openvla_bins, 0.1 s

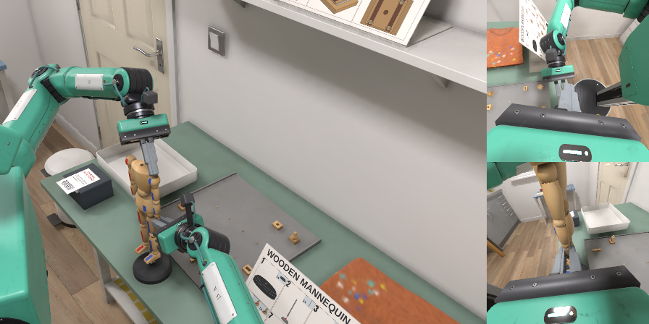R -210 148 1111, -65 -15 74, 73 -38 57, 7. L -204 18 1019, 24 96 -10, -92 20 -33, 0. Base. Camera 1795, 5 -80 -60

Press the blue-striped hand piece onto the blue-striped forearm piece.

128 128 128 128 128 128 0 128 128 127 128 128 128 0 128 128 128
